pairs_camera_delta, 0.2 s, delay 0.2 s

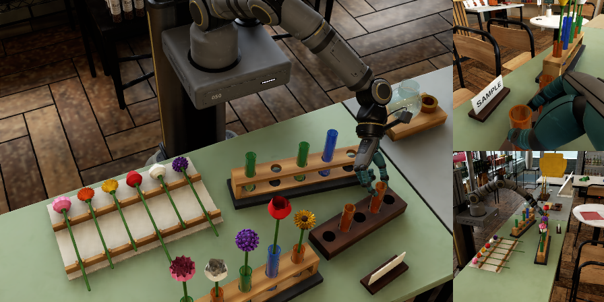R 343 83 1246, 45 88 17, -78 47 -41, 11, tips 13 23 104, 13 56 105, 5 37 58. Base. Camera 1102, 0 -66 -75

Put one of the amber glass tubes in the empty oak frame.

position x=-11 y=-57 z=-16 rotation rx=+0.0 ry=+2.3 rz=+2.8 grip=-11 thumb thumb_x=+1 thumb_y=+7 thumb_z=-2 index index_x=+1 index_y=-7 index_z=-2 middle middle_x=+0 middle_y=+0 middle_z=-3 | base forward=+0 left=+0 turn_left=+0.0
